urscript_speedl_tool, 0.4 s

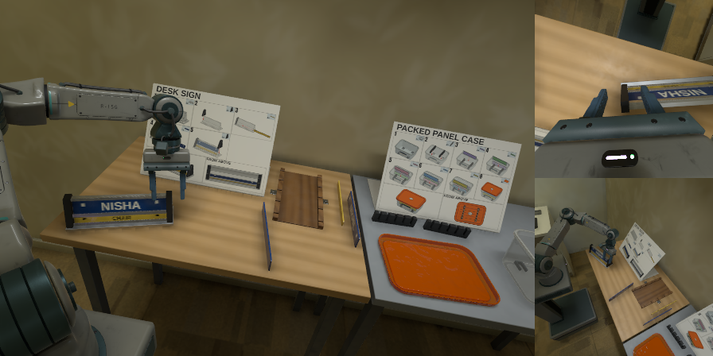R -190 545 653, 7 95 -31, -97 -1 -23, 60. Camera 1496, 8 57 82, 99 -14 0

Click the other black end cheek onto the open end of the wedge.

speedl(in_tool([0.130, 0.056, -0.086, 0.01, -0.47, 0.00]), a=5)
rq_move(116)
